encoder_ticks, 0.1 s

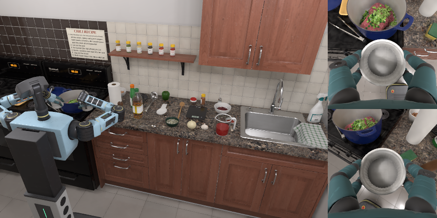R joints 83 25 -80 105 -132 70 -35, 563 36 203, 66 33 -68, 46 -89 2, 78, tips 18 -47 131, 19 48 131, -19 46 131, -19 -45 131. L joints 91 73 -81 120 -114 72 -41, 544 288 209, 62 0 -79, -1 -100 0, 75, tips 19 46 131, 19 -45 131, -19 -45 131, -19 45 131. Torso joints 765. Base. Camera -951 -923 1161, 84 19 -51, 21 -98 0
2996,2335,1141,3242,543,2845,1651,78,18,-47,131,19,48,131,-19,46,131,-19,-45,131,3078,2874,1121,3409,752,2866,1587,75,19,46,131,19,-45,131,-19,-45,131,-19,45,131,765,0,0,2048

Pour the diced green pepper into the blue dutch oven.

2996,2336,1141,3243,543,2845,1652,63,19,-15,127,21,3,122,-17,2,120,-17,-1,120,3079,2874,1122,3410,752,2867,1587,60,18,14,126,19,2,119,-19,3,118,-19,-3,118,765,-41,-50,2054
